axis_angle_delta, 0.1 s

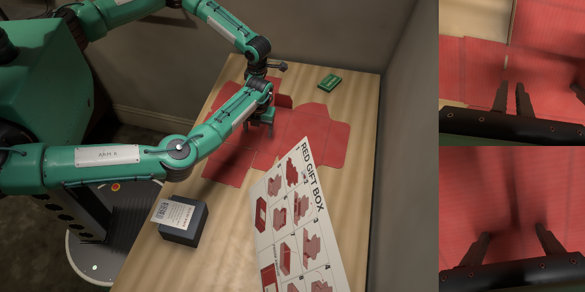R 664 143 15, 1 -1 -100, 95 -30 2, 79. L 665 288 59, 1 0 -100, -33 -94 0, 14. Base. Camera 618 -581 905, -9 59 -80, 100 3 -8

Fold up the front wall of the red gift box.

right position: 0.0 0.0 -0.9; rotation: -0.40 -0.89 -0.22 1.0; gripper: 8.0
left position: -3.3 1.0 0.5; rotation: 0.01 0.03 -1.00 18.0
base: 0.0 0.0 0.0
